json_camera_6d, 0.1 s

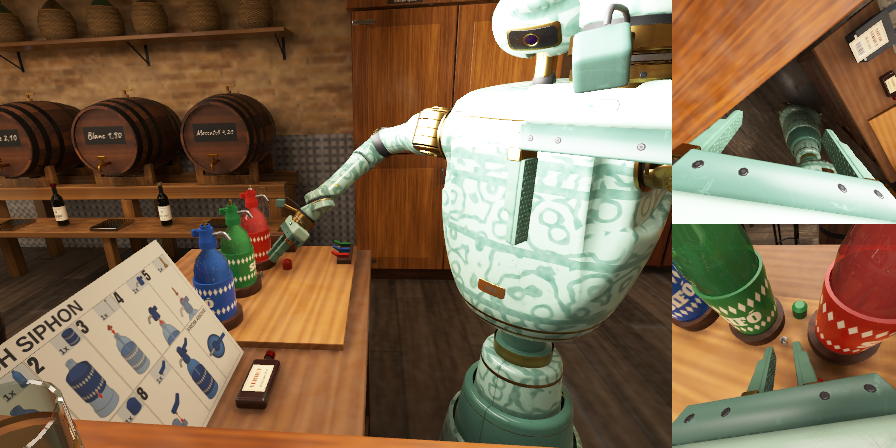R -184 92 1132, -66 75 4, -32 -32 89, 24. L 195 20 296, 3 95 32, -56 -25 79, 110. Base. Camera 531, -4 -94 -33
{"right": {"position": [-0.184, 0.092, 1.132], "rotation": [-0.684, -0.577, -0.447, -0.315, -0.318, 0.894], "gripper": 0.024}, "left": {"position": [0.195, 0.020, 0.296], "rotation": [-0.828, 0.207, -0.521, -0.560, -0.249, 0.790], "gripper": 0.110}, "base": [0.000, 0.000, 0.000]}

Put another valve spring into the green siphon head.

{"right": {"position": [-0.190, 0.094, 1.131], "rotation": [-0.716, -0.455, -0.528, -0.388, -0.370, 0.844], "gripper": 0.027}, "left": {"position": [0.195, 0.020, 0.296], "rotation": [-0.828, 0.208, -0.521, -0.560, -0.250, 0.790], "gripper": 0.110}, "base": [0.000, 0.000, 0.000]}
